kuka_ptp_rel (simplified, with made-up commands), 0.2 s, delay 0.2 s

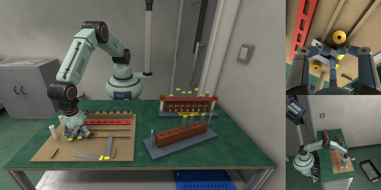R joints 13 51 74 0 58 -13, 559 -140 20, -13 1 -99, 99 0 -13, 20, tips 0 -17 132, 17 8 133, -16 8 133. Torso joints 313. Base. Camera 1040 156 493, -88 1 -47, 1 100 0

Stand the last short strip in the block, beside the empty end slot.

PTP_REL {A1 0.11, A2 -1.43, A3 1.02, A4 0.00, A5 0.41, A6 -0.11}
GRIP(16.3)
